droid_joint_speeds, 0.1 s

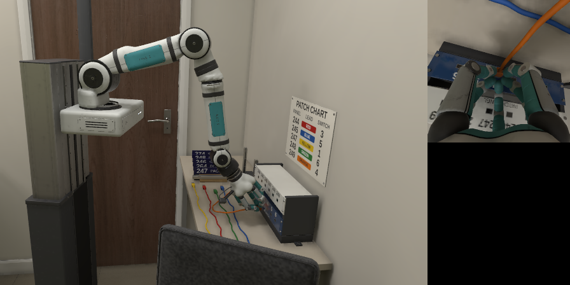R joints 0 62 108 -13 -30 -50, 655 24 75, 62 10 -78, 32 87 37, 13, tips 0 -19 144, 20 -1 144, 8 10 142, -7 10 142, -13 -4 142. Torso joints 868. Base. Camera 500 -1167 651, -2 96 -27, 100 4 5

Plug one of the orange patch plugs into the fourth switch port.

[0.04, 0.03, -0.10, -0.33, 0.11, 0.46, 0.94, 0.000, 0.000, 0.000, 0.000, 0.000, 0.000, 0.000, 0.000, 0.000, 0.000, 0.000, 0.000, 0.000, 0.000, 0.000, 0.000, 0.000, 0.000, 0.00]
